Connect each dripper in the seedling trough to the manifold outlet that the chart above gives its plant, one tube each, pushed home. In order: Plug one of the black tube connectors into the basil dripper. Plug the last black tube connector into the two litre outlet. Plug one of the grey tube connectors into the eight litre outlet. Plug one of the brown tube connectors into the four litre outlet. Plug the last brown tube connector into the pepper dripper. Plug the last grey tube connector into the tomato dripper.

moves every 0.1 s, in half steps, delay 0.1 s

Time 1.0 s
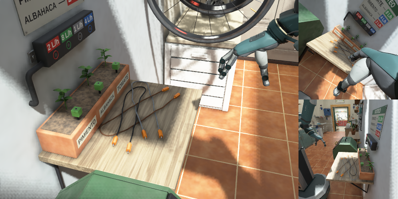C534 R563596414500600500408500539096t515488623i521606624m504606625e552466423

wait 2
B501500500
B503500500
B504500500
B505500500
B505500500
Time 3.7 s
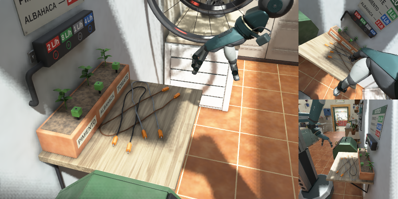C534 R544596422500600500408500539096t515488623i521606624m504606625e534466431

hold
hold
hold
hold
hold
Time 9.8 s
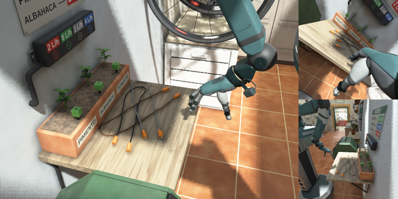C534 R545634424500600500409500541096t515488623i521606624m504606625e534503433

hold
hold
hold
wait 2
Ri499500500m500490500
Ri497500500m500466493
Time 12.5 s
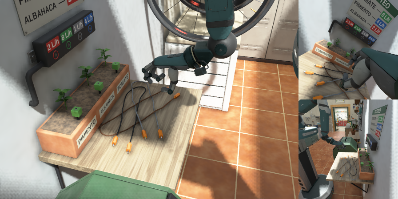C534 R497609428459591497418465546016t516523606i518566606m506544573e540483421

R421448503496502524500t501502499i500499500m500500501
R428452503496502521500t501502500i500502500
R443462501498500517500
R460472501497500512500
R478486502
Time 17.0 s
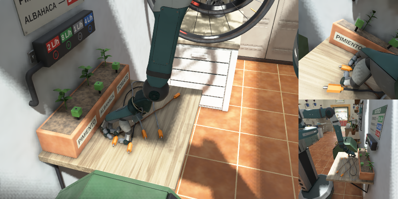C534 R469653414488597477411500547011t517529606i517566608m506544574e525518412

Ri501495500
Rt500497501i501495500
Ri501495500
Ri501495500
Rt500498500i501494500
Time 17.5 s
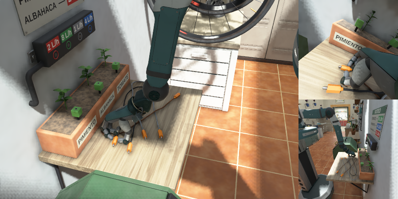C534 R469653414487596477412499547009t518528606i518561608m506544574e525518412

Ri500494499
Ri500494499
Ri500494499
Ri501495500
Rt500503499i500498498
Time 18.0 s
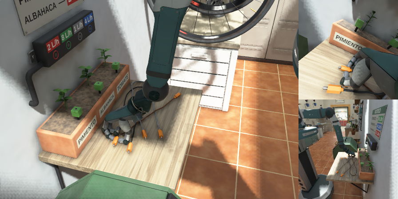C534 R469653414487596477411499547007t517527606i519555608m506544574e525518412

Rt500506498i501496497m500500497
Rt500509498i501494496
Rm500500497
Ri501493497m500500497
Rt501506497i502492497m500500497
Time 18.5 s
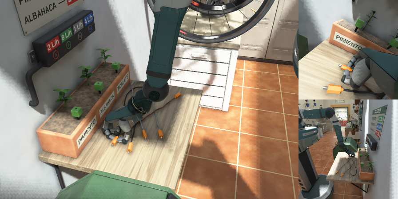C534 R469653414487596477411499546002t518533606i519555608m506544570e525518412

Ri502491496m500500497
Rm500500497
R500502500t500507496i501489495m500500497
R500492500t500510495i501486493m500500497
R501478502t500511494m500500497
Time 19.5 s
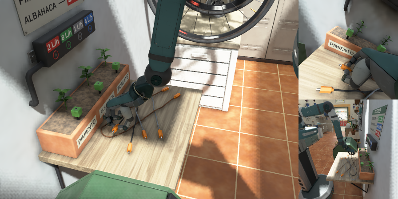C534 R471638418487597477413500550001t518533607i519554609m506545563e529504415

R508462517500504500500
R505480509
hold
hold
hold
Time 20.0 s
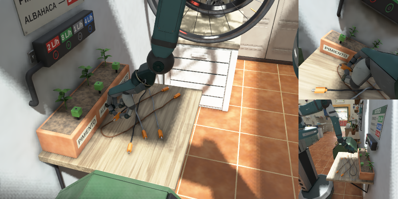C534 R472633420486597478414500551001t518533607i519554609m506545563e530499416

R499490506507492502500
R500480510516484505500
R500472513522480508500
R501470514526476510500
R501468514529476511500
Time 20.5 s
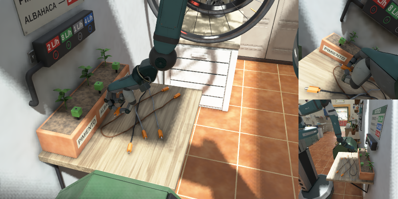C534 R472628424483598491408488537001t518533607i519554609m506545563e532495416

R504468515529476511500
R501468514530478509500
R501468514530478509500
R502468516530480509500
R502470516532480508500
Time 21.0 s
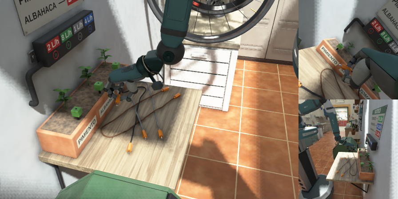C534 R472619428474595514405472512001t518533607i519554609m506545563e534490417

R501472514532480508500
R498474517532482508500
R498478517535484509500
R495480516535484509500
R494484518535484509500
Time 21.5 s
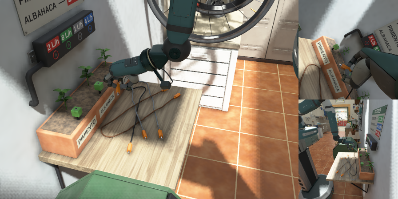C534 R471612434462585537407465485001t518533607i519554609m506545563e535489417

R492486519535486509500
R488490520535488506500
R486492521535488506500
R486496521536488507500
R486496521536490507500
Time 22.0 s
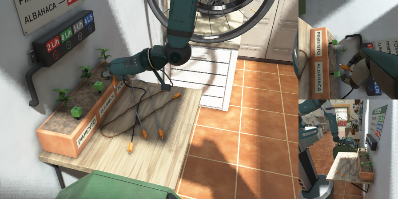C534 R468608440451566557413468463001t518533607i519554609m506545563e534493419

R484496522536492507500
R484496522538492506500
R486498521538494506500
R484496522538494506500
R484498522538496506500
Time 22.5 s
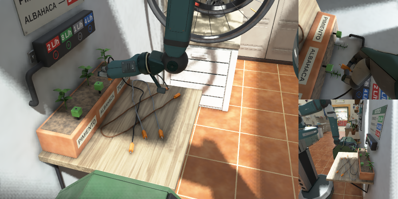C534 R463606446444540572418479447001t518533607i519554609m506545563e531501421

R483500521535496506500
R473506521526498505500
R462512520517500502500
R459518516508500501500
R466516511
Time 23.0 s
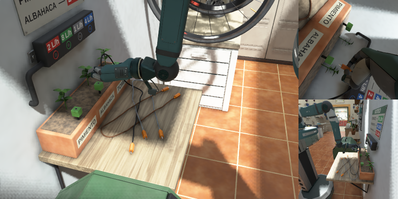C534 R455608452441521578419488442001t518533607i519554609m506545563e529510423

R479510506
hold
hold
hold
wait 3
R500508500
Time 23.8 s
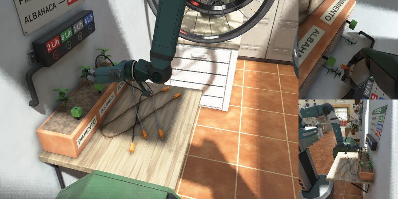C534 R452609453441521578419488442001t518533607i519554609m506545563e529512423

R501518502
R500518503
R500512500
hold
hold
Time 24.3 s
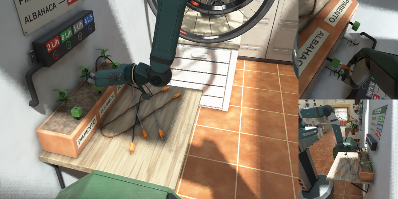C534 R452612453441521578419488442001t518533607i519554609m506545563e528515423

hold
hold
hold
R500506500t501515491i504482487
R500510500t501516490i504481486
R501512502
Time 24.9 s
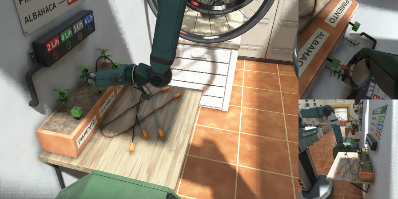C534 R452613453441521578419488442001t517534607i519554609m506545563e528516423

R501512502
R501514502
R504516502
R504518502
R504520502
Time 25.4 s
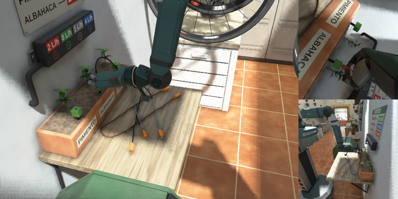C534 R452614453441521578419488443000t516535606i519555609m506545563e528518423

hold
hold
hold
R503506500
R500502500
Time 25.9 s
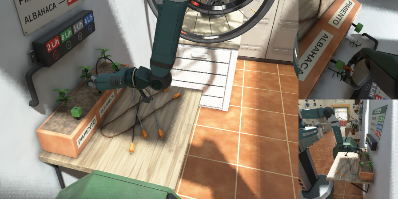C534 R452615453441521578419488443000t516535606i519555609m506545563e528518423

R500498500
R499496498
R499496498
R500496500
hold
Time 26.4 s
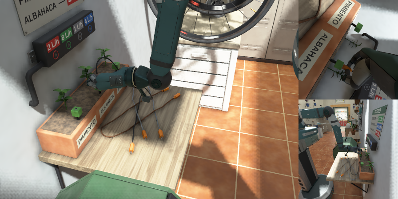C534 R452615453441521578419488443000t517534606i519555609m506545563e528517423

hold
Rt502508496i502489494
Rt499500500i500499500
Rt500498500i500502500
Rt500496501i500504499
Rt499490499i499513498m500499503
Rt499488500i499515497m500499507
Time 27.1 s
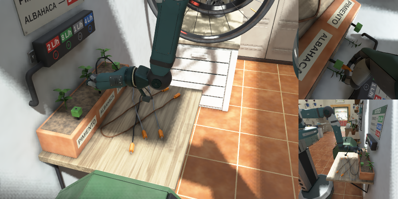C534 R452614453441521578419488442005t517531607i518558609m506545563e528517423

Rt500492501i499510499m500498507
Rt501500500i499503500m500500506
R510498490i500499501m500500505
R523490472499496498500
R542482460492496499500i500499500
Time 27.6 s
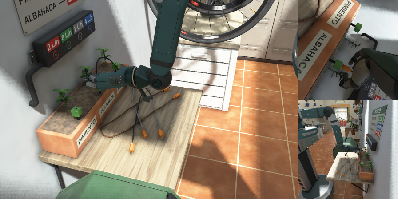C534 R453614451441522578419488442017t517524606i517570608m506543572e528515422

R560476460483498498500m500500501
R567478466474502495500
R561482470466504496500
R546490472464504495500
R529498475462506494500
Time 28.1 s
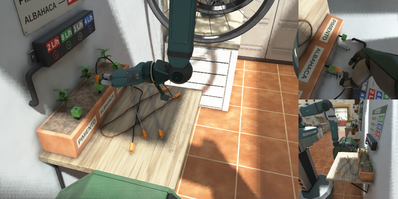C534 R469609441442540571419478446016t517525606i517569608m506543574e530502419

R517504479463506491500
R512506480463508491500
R511506479464508493500
R511506479464510493500
R511506479463512491500
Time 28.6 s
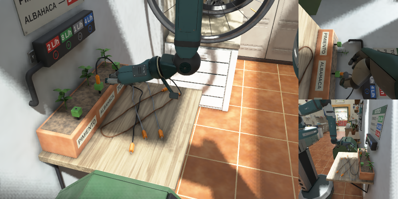C534 R474612434450566556414468461016t517525606i517569608m506543574e532495417

R510506480463512491500
R510506480465512491500
R511506479465514491500
R511506479465514491500
R511508479467516490500
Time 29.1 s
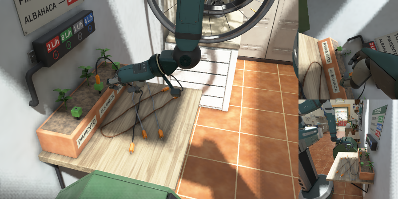C534 R477614428462585535408465484016t517525606i517569608m506543574e534490415

R510508480467516490500
R508508478467518490500
R511508479467518490500
R511508479469518489500
R511512479469520489500
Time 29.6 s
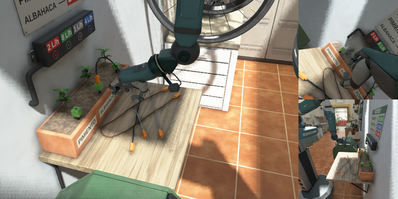C534 R480617421474596512404473509016t517525606i517569608m506543574e536487413

R510518480470520491500
R511534479471522489500
R511556479470522488500
R511574479473522488500
R511588481476520488500
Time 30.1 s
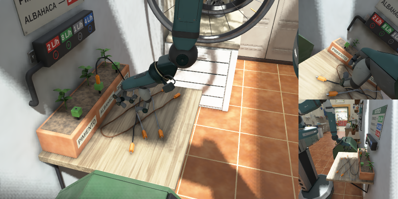C534 R484627415484598489407489534016t517525606i517569608m506543574e532494412

R509584485481518492500
R507566489486514495500
R505540494492508496500
R502516496
R500504500
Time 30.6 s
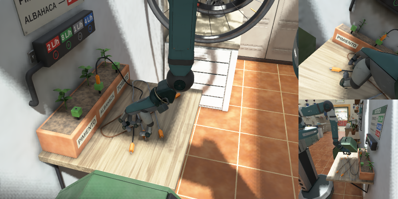C534 R486644411488597477411500546016t517525606i517569608m506543574e527506411

hold
hold
hold
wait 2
R493512488500496500500
R488524474500494500500
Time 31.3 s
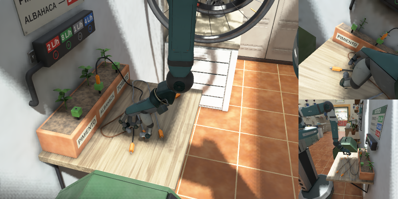C534 R485645410488597477411500545016t517525606i517569608m506543574e527508411

R488528474500494500500
R491528482
R494526489500498500500
R498524494
R498514497
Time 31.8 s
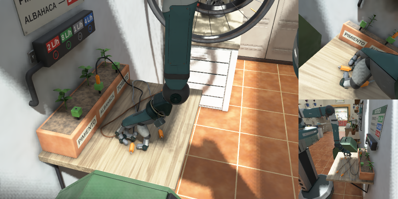C534 R483653405490597476409500542016t517525606i517569608m506543574e525515408

hold
hold
R502502499500500500500t500505500i500495500
hold
hold
Ri500495500
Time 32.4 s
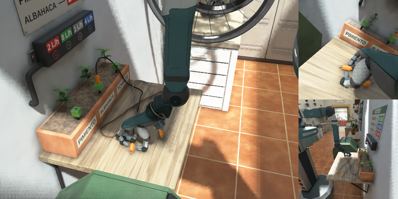C534 R483653405489597476409500542011t517528606i518565608m506543574e525515408

hold
Rt500497500i501495500
Ri501495500
Rt500497501
Ri500496501
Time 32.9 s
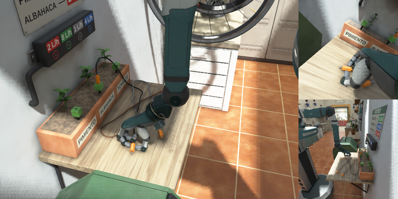C534 R483653405489597476409500542008t517527606i519559607m506543574e525515408

Ri500496501
Ri500495500
Ri500497500
Rt500503499i500498498
Rt500506498i501497497m500500497
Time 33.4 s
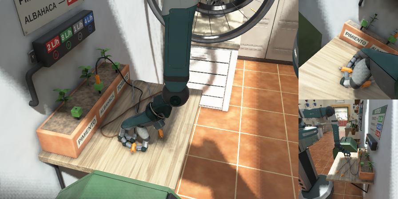C534 R483653405489597476409500542007t517527606i519554608m506543574e525515408

Rt500508497i501495496
Rt500506498m500500497
Rt500505498i501492497m500500497
Rm500500497
Rm500500497
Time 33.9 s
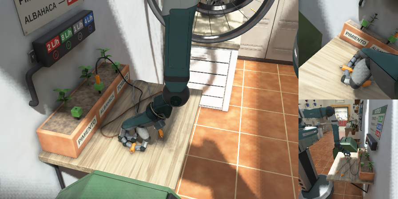C534 R483653405490597476409500542002t518532606i519555607m507543570e525515408

Rm500500497
hold
R498496501t500507496i502489494m500500497
R497484502t500508495i503488493m500500497
R494468505t500506495i502490494
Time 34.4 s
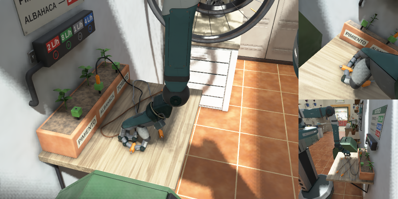C534 R483652405490597476409500542002t518532607i520555608m507543565e525514408

R492456509500502500500t499502497i500493497m500501498
R483446514t499501498i501495498
R478436517500502500500i501494497m500501499
R477438516500502500500t499502497i501494497
R484454512500502500500
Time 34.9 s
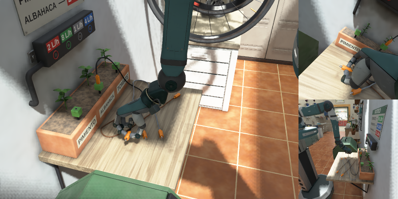C534 R479638408489597477410500544003t518531607i519554608m507545563e529501409

R491472507
R495488504
R498498501
hold
hold
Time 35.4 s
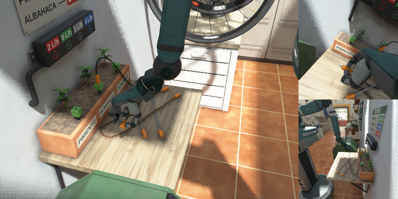C534 R477633410489597477410500544003t518531606i519554608m507545563e530498410

R494484505493508498500
R489468509486518495500
R484454512482524494500
R481448512481528492500
R480446513478530492500
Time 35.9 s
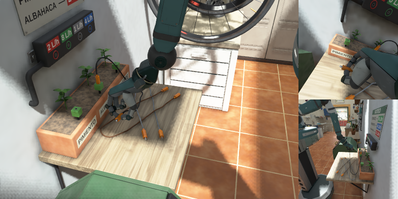C534 R473624411488594467419510558003t518531606i519554608m507545563e533490410

R480446513480530490500
R478444514480530490500
R479444516481530492500
R481446515481532492500
R480446513481532492500
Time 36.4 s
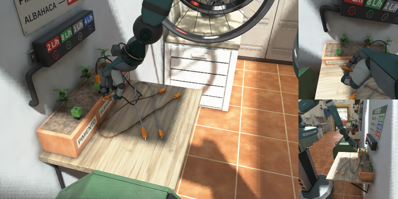C534 R468609414483587454441529575003t518531606i519555608m507545563e539480411

R480450513483532491500
R480456513483530491500i501495498
R480460513483532491500
R480464513485532491500
R481470512485532491500t500503497i501494497
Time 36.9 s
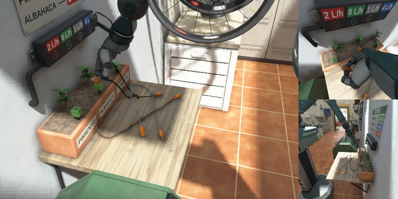C534 R462597417475581446468545583003t518531606i519555608m507545563e543475412

R481474512485532491500t500503498
R480478513487532490500
R479482512487534490500
R480486510487534490500t500503497i500494497
R480486510487534490500t500504497i500493497
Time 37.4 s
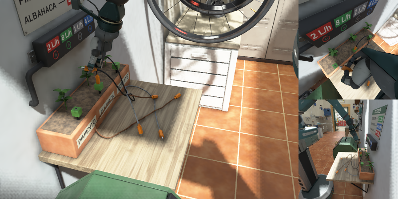C534 R456591420465576445499558581003t518532607i520555608m507545563e542476412

R479486512490534490500t500503497i500494497
R481486512490534490500t500502498
R481486512490532490500t500502497
R477486510493532491500i501494497
R469488512494526492500
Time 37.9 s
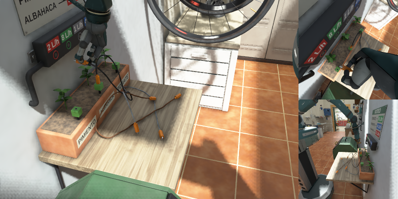C534 R450587423455575451529564571003t518532606i519555608m507545563e540480413

R460492514496518495500t500502498
R458496515
R463500514500504500500t500503498i501493497
R478500507500502500500t500502498i501494497
hold
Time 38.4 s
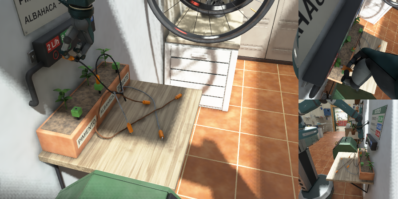C534 R440587427453575453537565567003t518532606i519555608m507545563e535488414

hold
hold
hold
hold
hold
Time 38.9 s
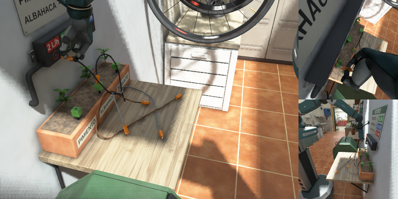C534 R440586426453575453537565567003t518531606i519555608m507545563e535488414

hold
hold
hold
hold
hold
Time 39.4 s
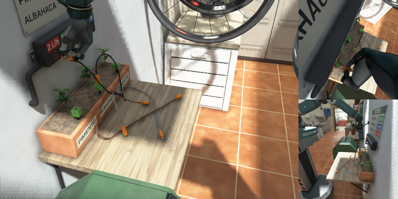C534 R440586426453575454537565567003t518531606i519555608m507545563e535488414

hold
hold
hold
hold
hold
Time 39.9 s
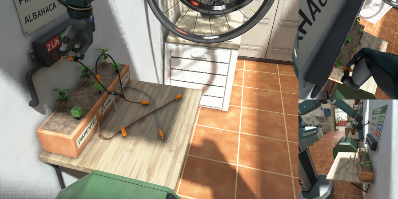C534 R440586426453575454537565567003t518531606i519555608m507545563e535488414

hold
hold
hold
hold
hold
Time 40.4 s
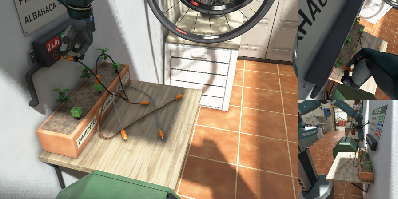C534 R440586426453575453537565567003t518531606i519555608m507545563e535488414

hold
hold
hold
hold
hold
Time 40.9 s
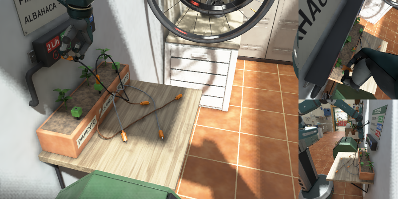C534 R440586426453575453537565567003t518531606i519555608m507545563e535488414

R491502505
R482502509
R482502509
R488500504
R496500501
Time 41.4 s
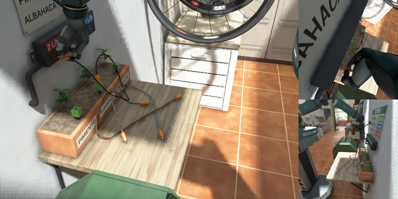C534 R437587428453575453537565567003t517531606i519555608m507545563e533492415

hold
hold
hold
Rt500504497i501493497
Rt500505497i501492496
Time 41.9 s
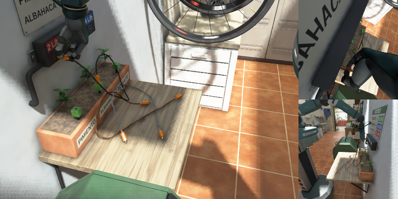C534 R437587428453575454537565567003t517532606i519555608m507545563e533492415

Rt500502498i501494498
R498500501i501494497
hold
Rt500503497i501493496
R500496500t501506496i502490494m500500501
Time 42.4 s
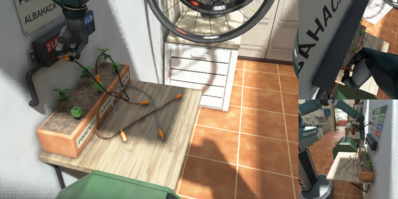C534 R437587428453575454537565567003t517532606i519555608m507545563e533492415

R498492501t502510494i503487492
R496492501t502512493i503485491
R492494503t502513492i504484490
R490496503t502513491i504483489m500500499
R488496504
